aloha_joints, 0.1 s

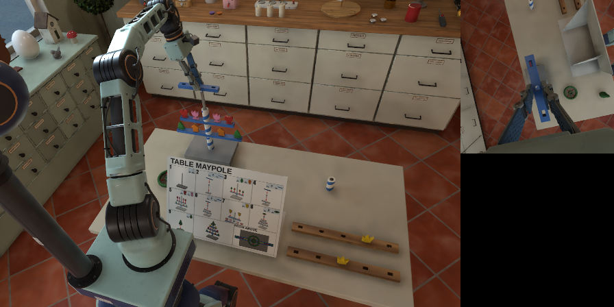R joints -24 42 -21 55 -2 88 97, 623 63 390, -1 -28 -96, -100 0 1, 21. Torso joints 372. Base. Camera -293 -397 1065, 64 25 -72, 29 -95 -8
[-0.412, 0.729, -0.368, 0.960, -0.037, 1.529, 1.699, 0.16, 0.372, 0.000, 0.000, 0.000]

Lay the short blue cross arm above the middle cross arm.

[-0.399, 0.760, -0.364, 0.918, -0.031, 1.540, 1.694, 0.00, 0.372, 0.000, 0.000, 0.000]
